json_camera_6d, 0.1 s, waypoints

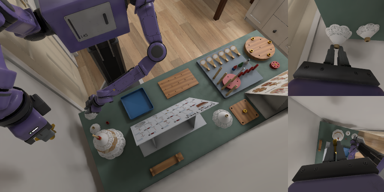R -245 91 395, -7 52 85, -77 -57 28, 10. L -335 85 947, -65 42 63, 21 90 -39, 15. Camera 973, -6 -39 -92
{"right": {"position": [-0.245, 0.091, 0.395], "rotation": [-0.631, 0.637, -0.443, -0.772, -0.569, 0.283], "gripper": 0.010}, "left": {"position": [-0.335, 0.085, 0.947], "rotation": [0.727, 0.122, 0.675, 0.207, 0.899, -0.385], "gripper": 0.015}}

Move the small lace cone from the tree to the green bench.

{"right": {"position": [-0.245, 0.091, 0.395], "rotation": [-0.638, 0.635, -0.436, -0.767, -0.573, 0.289], "gripper": 0.000}, "left": {"position": [-0.334, 0.097, 0.974], "rotation": [0.732, 0.134, 0.668, 0.189, 0.902, -0.388], "gripper": 0.000}}
